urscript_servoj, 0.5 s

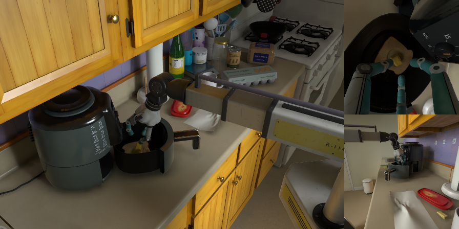R joints -52 108 110 9 -70 35, 482 606 128, 10 36 -93, 96 22 19, 42, tips 0 -29 147, 25 15 146, -25 14 146. Torso joints 789. Camera -451 610 881, 81 -11 -58, -14 -99 0
servoj([-0.9032, 0.108, 0.110, 0.1572, -1.2150, 0.6185])
rq_move(179)
set_thumb([0.000, -0.029, 0.147])
set_index([0.025, 0.015, 0.146])
set_middle([-0.025, 0.014, 0.146])
set_torso([0.789])

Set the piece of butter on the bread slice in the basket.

servoj([-0.9046, 0.109, 0.111, 0.1526, -1.2228, 0.6214])
set_index([0.026, 0.015, 0.147])
set_middle([-0.025, 0.015, 0.146])
set_torso([0.797])
